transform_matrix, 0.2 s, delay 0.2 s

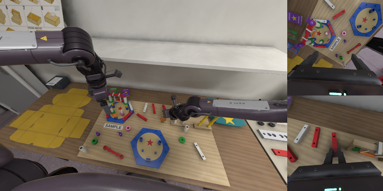R 539 -89 42, 53 21 -82, 37 -93 0, 15. L 403 240 249, 0 0 -100, -87 -50 0, 110. Base. Camera 135 13 621, 68 11 -73, 16 -99 0
right matrix: 0.759 0.375 0.532 0.539 0.309 -0.927 0.212 -0.089 0.573 0.003 -0.820 0.042; gripper: 0.015
left matrix: 0.501 -0.866 0.000 0.403 -0.866 -0.501 -0.005 0.240 0.004 0.002 -1.000 0.249; gripper: 0.110
base: 0.000 0.000 0.000

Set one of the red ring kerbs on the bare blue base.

right matrix: 0.658 0.598 0.458 0.509 0.487 -0.802 0.347 -0.074 0.575 -0.005 -0.818 0.097; gripper: 0.000
left matrix: 0.501 -0.866 0.001 0.403 -0.866 -0.501 -0.004 0.240 0.004 0.001 -1.000 0.250
